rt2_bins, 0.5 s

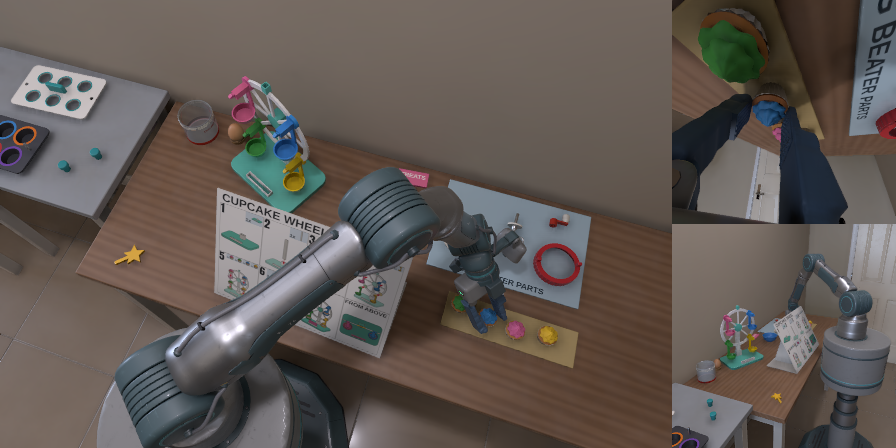R 447 -479 40, -25 -52 -82, 81 -57 12, 40. Base. Camera 41 -287 1161, 39 19 -90, 37 -93 -3

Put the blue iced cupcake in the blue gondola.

0 128 128 148 128 128 128 142 128 128 128
